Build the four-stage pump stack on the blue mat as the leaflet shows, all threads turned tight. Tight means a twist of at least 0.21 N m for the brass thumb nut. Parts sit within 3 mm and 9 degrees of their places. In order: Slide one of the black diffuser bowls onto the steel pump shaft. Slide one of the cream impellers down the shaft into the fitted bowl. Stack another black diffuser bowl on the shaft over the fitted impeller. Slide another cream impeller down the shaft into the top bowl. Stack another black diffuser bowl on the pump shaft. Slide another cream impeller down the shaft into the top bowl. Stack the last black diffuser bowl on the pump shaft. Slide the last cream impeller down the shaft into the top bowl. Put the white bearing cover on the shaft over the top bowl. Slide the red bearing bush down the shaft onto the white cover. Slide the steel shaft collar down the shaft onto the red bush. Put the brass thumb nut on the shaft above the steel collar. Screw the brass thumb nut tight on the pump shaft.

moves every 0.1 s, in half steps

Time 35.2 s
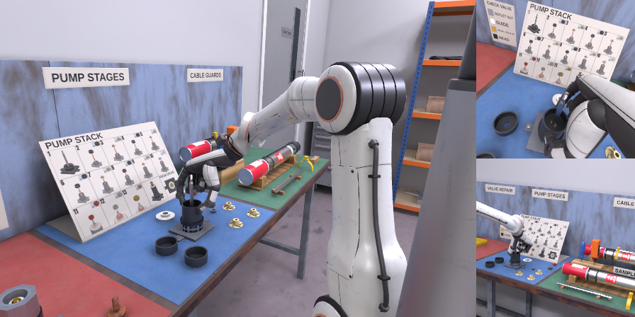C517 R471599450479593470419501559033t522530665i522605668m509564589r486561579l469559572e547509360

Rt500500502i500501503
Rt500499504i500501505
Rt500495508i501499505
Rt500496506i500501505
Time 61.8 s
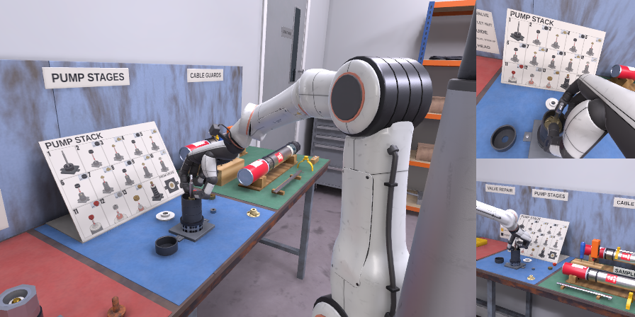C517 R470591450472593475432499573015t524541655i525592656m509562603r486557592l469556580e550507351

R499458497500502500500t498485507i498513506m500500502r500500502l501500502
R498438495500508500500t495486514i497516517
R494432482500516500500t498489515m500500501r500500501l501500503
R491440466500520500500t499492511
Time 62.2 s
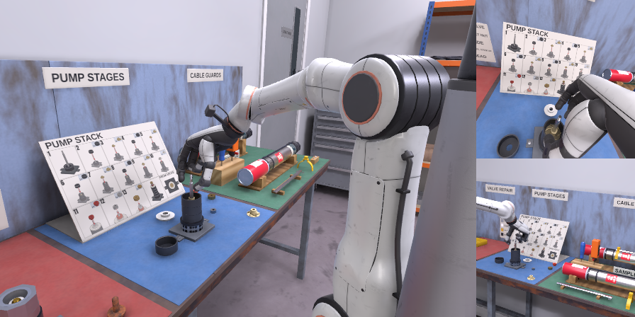C517 R469578447470593477438500579041t520524670i521610673m509562605r486557594l470555583e552507346

R486460451500524500500t500496505
R481478436500530500500t497499501l500500501
R483496432500532500500t500501499
R483512437500530500500
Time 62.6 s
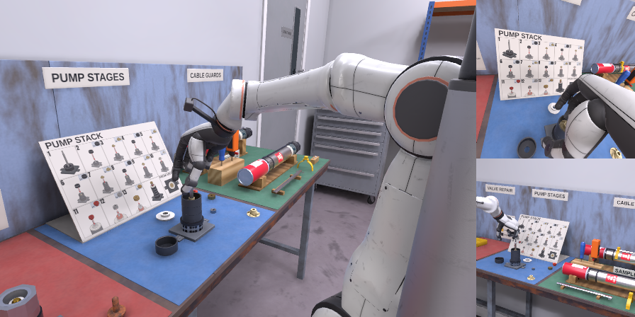C517 R465575434466593485458499591043t520522672i521610673m509562605r486557594l470555585e560508330

R483526447500528500500t502501499
R484538456498528499500t501501500
R487546464498528499500t501500500
R486552470497528501500
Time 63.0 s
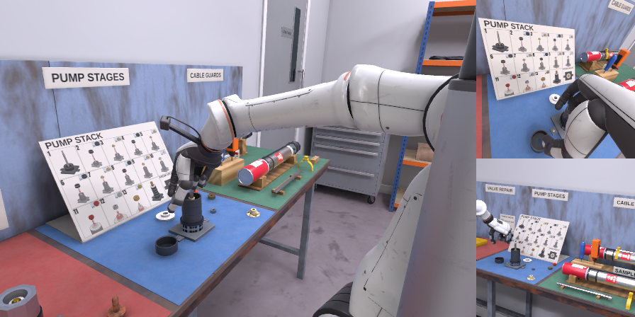C517 R462584426464593493479499598042t522523672i521610673m509562605r486557594l470555585e568509326

R487558475497528501500
R489566480498528499500
R487576484500526500500
R488580488500522500500
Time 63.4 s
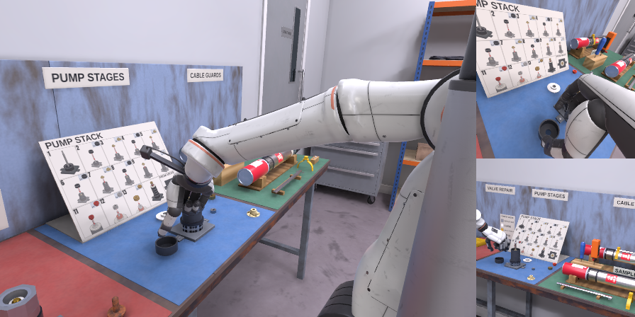C517 R459597422463593499496500600042t522523672i521610673m509562605r486557594l470555585e568509330

R492568494500514500500
R496546500
R499524502
R502510501
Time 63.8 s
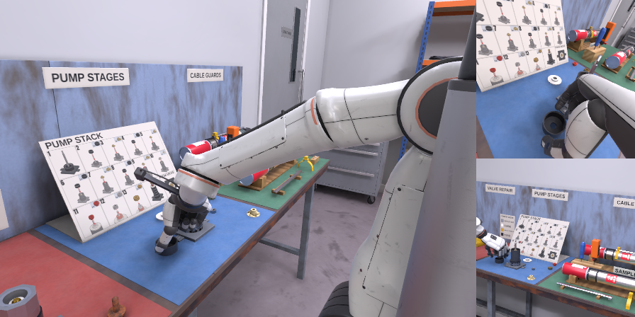C517 R458609421463593501502500600042t522523672i521610673m509562605r486557594l470555585e563508334

hold
hold
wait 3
R501498503
hold
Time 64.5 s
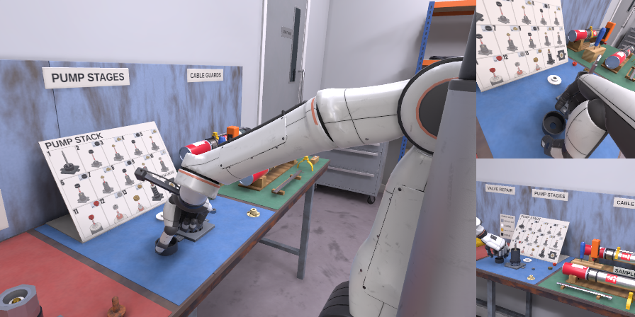C517 R458608422463593501502499600042t522523672i521610673m509562605r486557594l470555585e563508334

hold
R500504504
R501510507t500501499i500498497
R502518505t500502499i500498500
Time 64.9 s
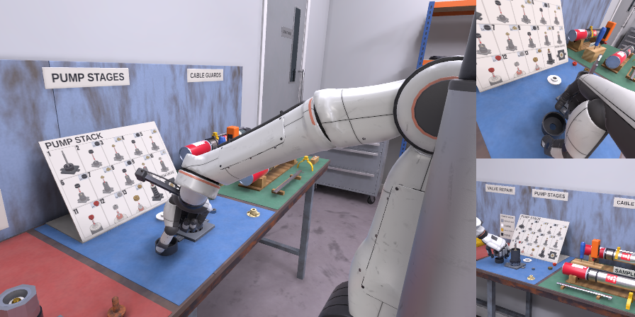C517 R458610423463593501502500600042t522523672i521610672m509562605r486557594l470555585e562508335

R501520503t500506499i500495500m500499498r500500498l500500498
R502516501t500500497i500500498m500500501r499500500l501500500
R502510501t500500496i500499495r500500501
Rt500502492i500499493r500500501l500500501
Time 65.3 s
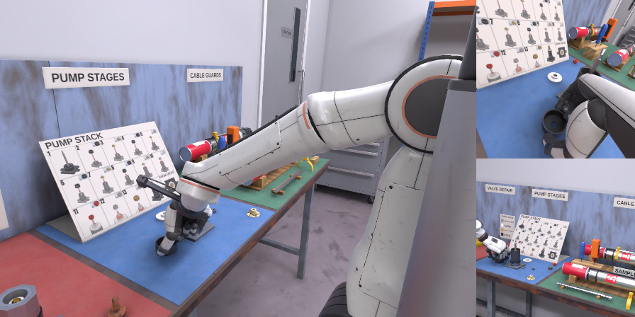C517 R458613423463593501502500600038t522526669i522607670m509562605r486557594l470555584e561507336

R500502500t500503499i500498500m500500499r500500499l500500499
Rt500500498i500499497m499500500r500500499l500501500
Rt500502500i501497499m500500499
Rt500507498i501493497m500500496r500501497l500501498
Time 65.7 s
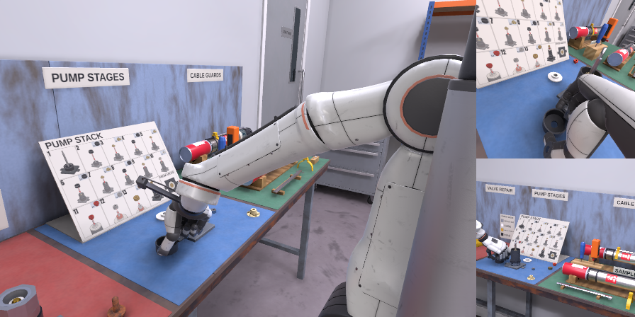C517 R458614423463593501502500600035t522527665i522605666m509562605r486557593l470556584e560507336

Rt500512498i501490498r500500496l501500496
R503498499t501510498m500500495r500500496l501501496
R503488499i501492498m500500496r500500496l501501496
R500472500m500500496r500500496l501501497
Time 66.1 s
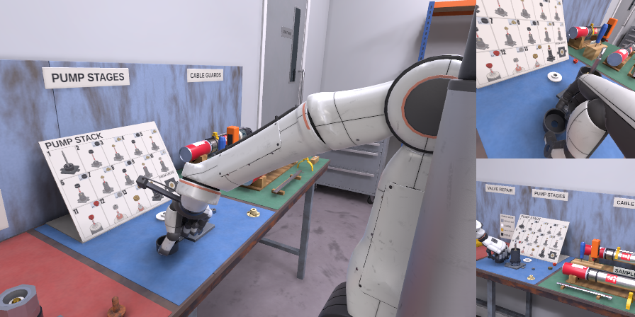C517 R458613423463593501503500600033t522529665i522604666m509562599r486557588l470557580e561507336

R497450501m500500496r500501496l500501497
R497430503498498499500t500507498i501493498m500500496r500501496l500501497
R495410507498494499500i501493499m500500496r500501496l500501497
R495400511500490500500i501494499m500500496r500501496l500501497
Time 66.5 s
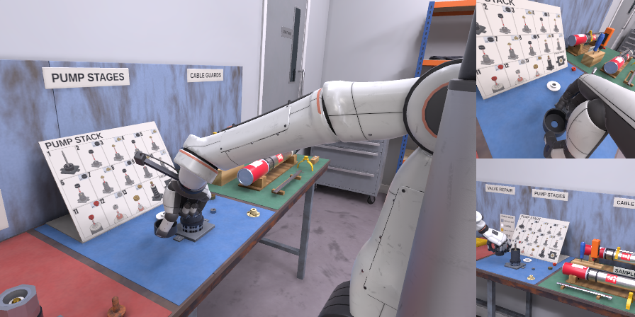C517 R457601423463593501502500600033t522529664i522604665m509562595r486558584l470558576e565508333

R499398517500490500500t501506499m500500496l500501497
R504400526500490500500m500501497r499502498
R512408538500488500500m500502498
R522416551500488500500
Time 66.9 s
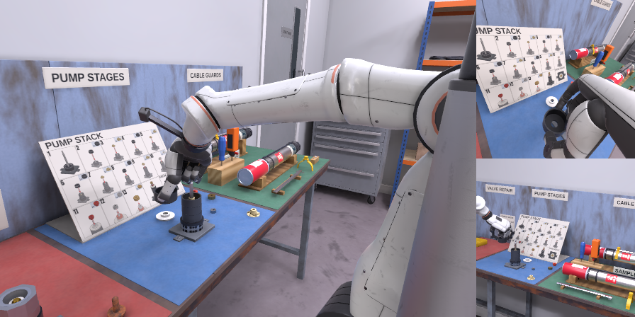C517 R458577429463593497493500600034t522529664i522604666m509564590r486560580l469559573e566509330

R533432562500490500500t500506498i501494498r500502499
R539456566502492501500
R543478568502494501500
R543494564502496501500
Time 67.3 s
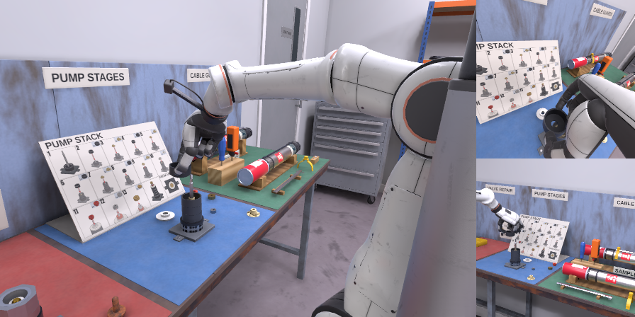C517 R465566442463593494486500599034t522529664i522604665m509564589r486561580l469559572e561508331

R534504549
R522508531t500505499i500495499
R512506514
Ri500496499
